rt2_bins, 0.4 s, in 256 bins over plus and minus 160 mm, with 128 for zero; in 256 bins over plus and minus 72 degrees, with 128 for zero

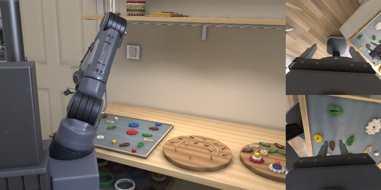R 363 -201 62, 0 0 -100, 90 -43 0, 36. L 431 112 291, 0 0 -100, 0 -100 0, 110. Base. Camera -940 -178 582, 93 -22 -28, -23 -97 2

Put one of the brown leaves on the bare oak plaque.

0 112 108 105 128 128 125 172 128 128 128 128 128 128 0 128 128 128
